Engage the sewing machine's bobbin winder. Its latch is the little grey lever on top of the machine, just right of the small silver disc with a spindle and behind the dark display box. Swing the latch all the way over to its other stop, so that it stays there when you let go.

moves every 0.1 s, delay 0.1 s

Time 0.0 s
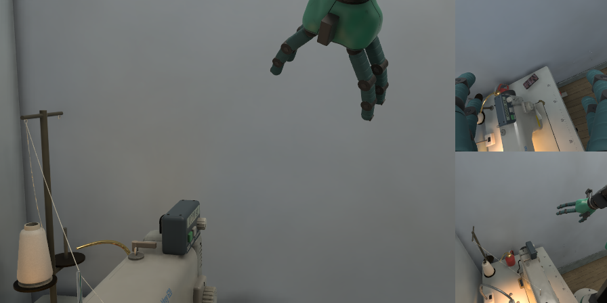C509 R538503419499571571581542459126t518426647i518574647m482574647r482426647e598418350

hold
R497501501499503502500
R491503502497507504500
R483505505495513507500
R476507507493518510500
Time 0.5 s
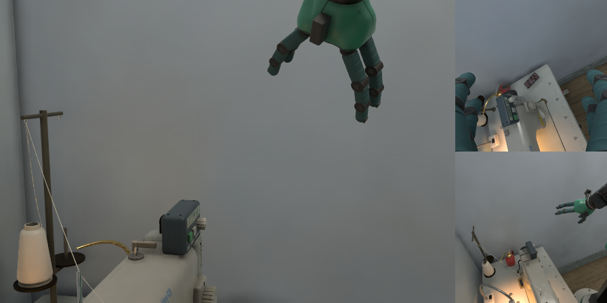C509 R535504420502573568574545450126t518426647i518574647m482574647r482426647e593418352

R469509509490524513500
R464511511488530516500
R460513513487533518500
R459514513487533519500
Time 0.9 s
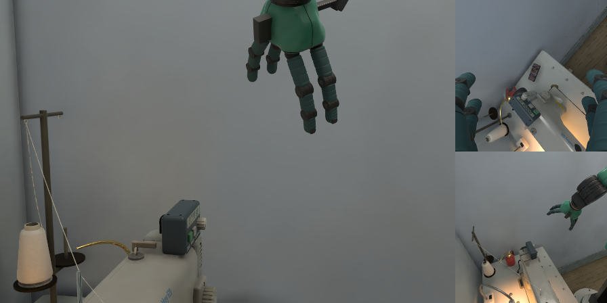C509 R521509424509584553537546420126t518426647i518574647m482574647r482426647e576422361

R460514513487533519500
R461514512487533519500
R460514512487533519500
R461515512487532519500
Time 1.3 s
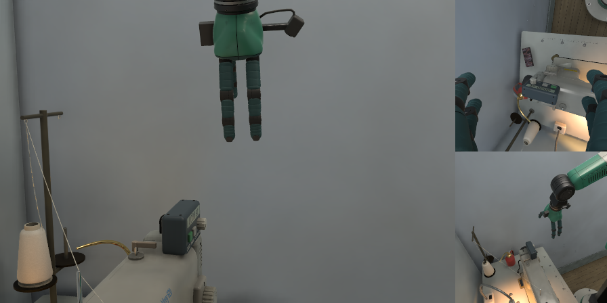C509 R502516429504595529477530407126t518426647i518574647m482574647r482426647e561429372

R462515512487533519500
R462516513487533519500
R462517512486533519500
R462518512486533519500
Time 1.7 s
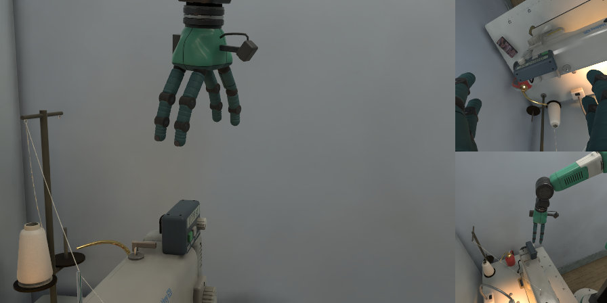C509 R487522433490599514436504423126t518426647i518574647m482574647r482426647e552437383

R463517511487533519500
R463518511487533519500
R463519511487533519500
R464520511487533519500
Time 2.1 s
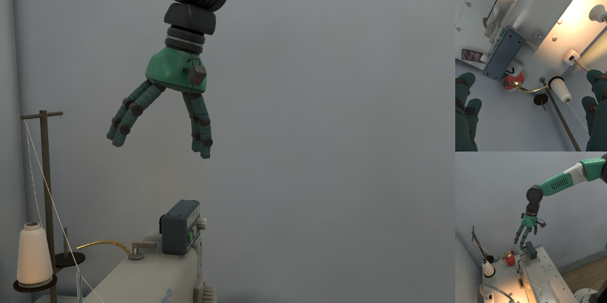C509 R471529437469595504411473463126t518426647i518574647m482574647r482426647e547445390

R467519509488530517500
R472517507490526515500
R478514505493521512500
R484510504495515509500
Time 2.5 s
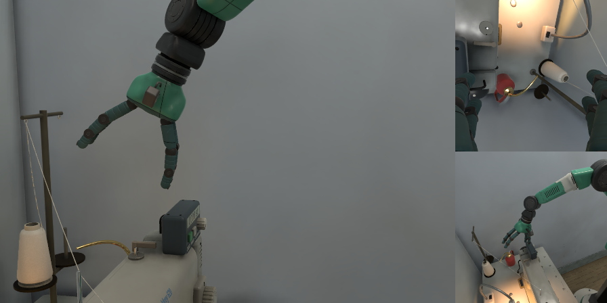C509 R459536441451587506413451504126t518426647i518574647m482574647r482426647e543450394

R491506502497509506500
hold
hold
hold
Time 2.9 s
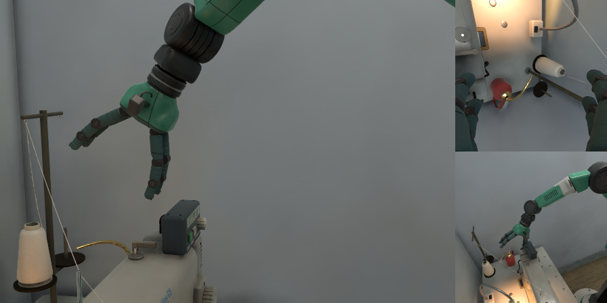C509 R456537441447585508416447512126t518426647i518574647m482574647r482426647e542451394

hold
R499506499
R499513499
R499521499
R499525499
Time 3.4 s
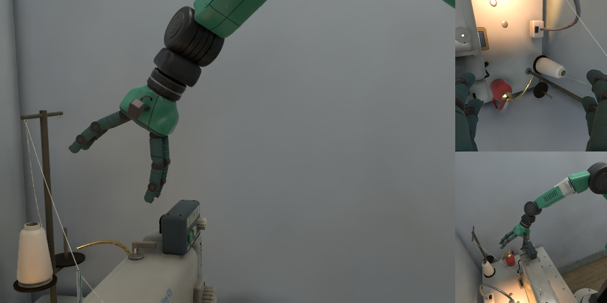C509 R456541441447585508416447512126t518426647i518574647m482574647r482426647e541453395

R500529499
R500530500
R500526500
R500520499
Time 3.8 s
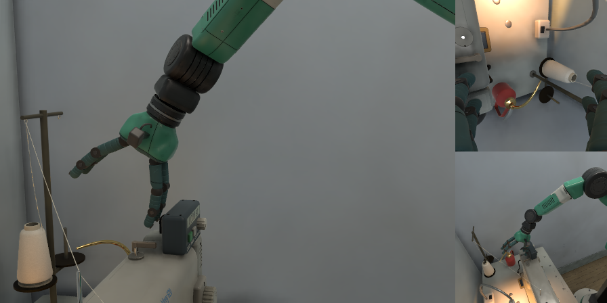C509 R456554441447585508416447512126t518426647i518574647m482574647r482426647e538458397

R500513497
R499506495
R499502492
R498501490
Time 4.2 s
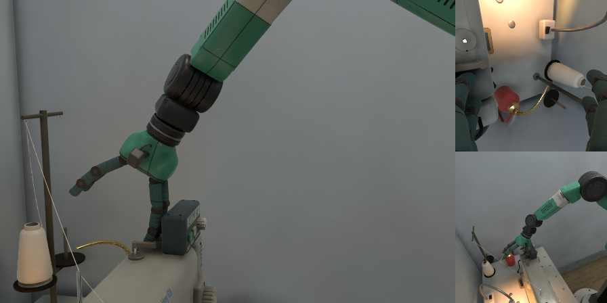C509 R456557439447585508416447512126t518426647i518574647m482574647r482426647e537459397

R498500489
R498500487
R498500484
R498501482t503500500
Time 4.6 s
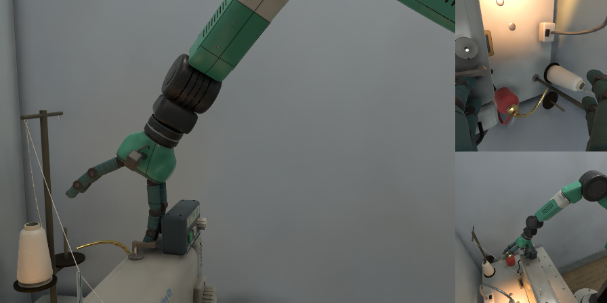C509 R455557437447584509416447510126t514426646i518574647m482574647r482426647e537457395

Rt505500500
R498502486t508500501
Rt510500501
Rt511501501
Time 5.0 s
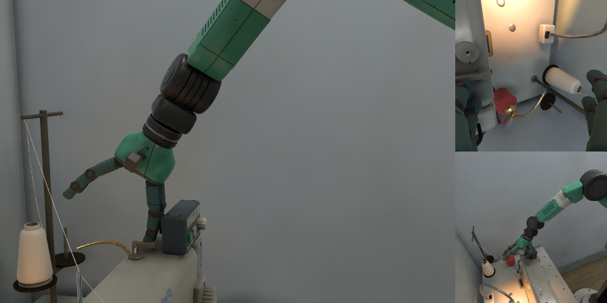C509 R455557435447585509416447508126t513425646i518574647m482574647r482426647e536457394

R500501493496504500500
Rt509503501
Rt509503501
R499501495t509503500
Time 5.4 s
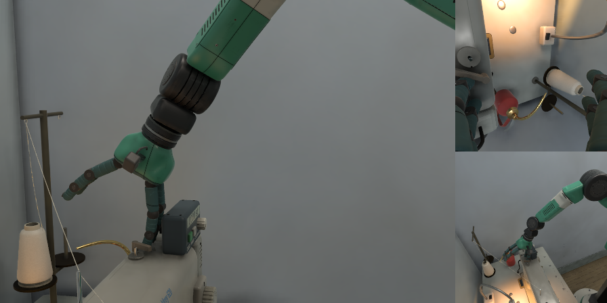C509 R455557435447585509416447508126t515425646i518574647m482574647r482426647e536457394

R500501500t510503500
R501499504t510504500
R501495506
R501487506
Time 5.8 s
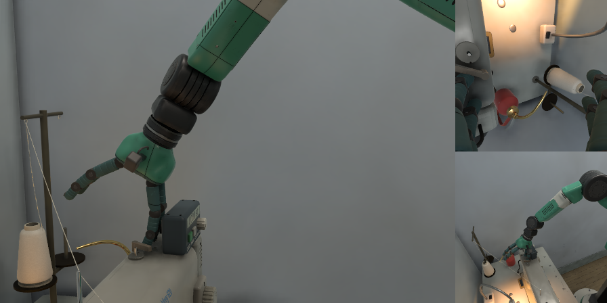C509 R455557438448585508416447510126t523425646i518574647m482574647r482426647e537458396

R501476504t504504501
R501466503
R501461502t496499501
R505460501t494497500
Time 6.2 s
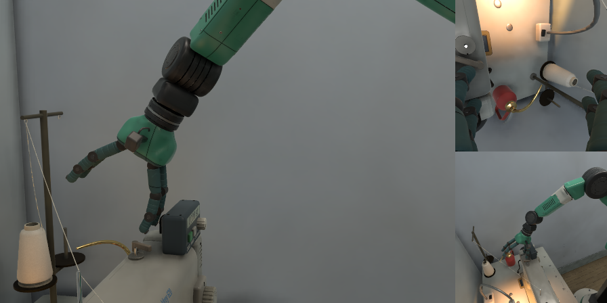C509 R456547439447585508416447512126t527429647i518574647m482574647r482426647e540453394

R513460498t494497500
R521467497t495499500
R528474496
R528482496
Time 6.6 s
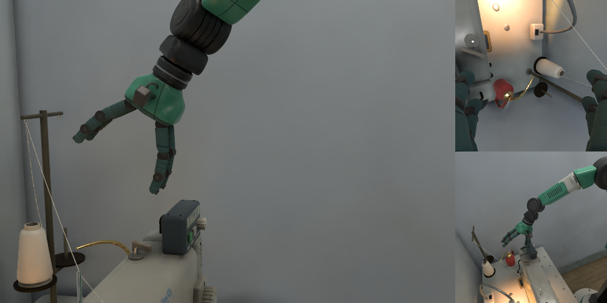C509 R464531438447585508416447513126t519426647i518574647m482574647r482426647e549443390

R524488496
R515494498
R506498499
hold
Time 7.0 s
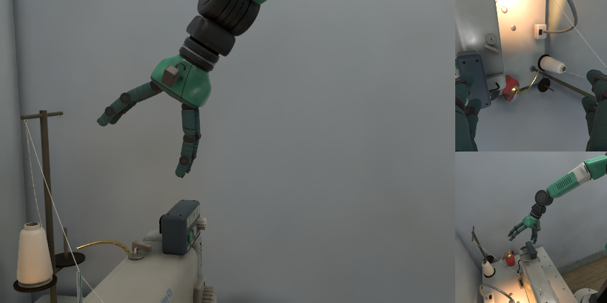C509 R470527437447585508416447513126t518426647i518574647m482574647r482426647e554439388

hold
hold
hold
hold
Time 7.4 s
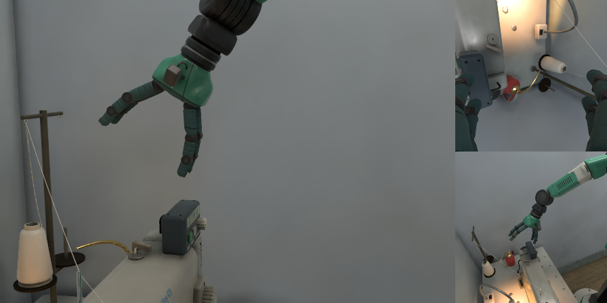C509 R470527437448585508416447513126t518426647i518574647m482574647r482426647e554439388

hold
hold
hold
hold
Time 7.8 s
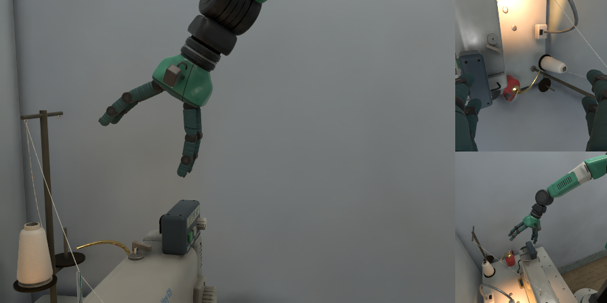C509 R470527437448585508416447513126t518426647i518574647m482574647r482426647e554439388

hold
hold
hold
hold
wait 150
done
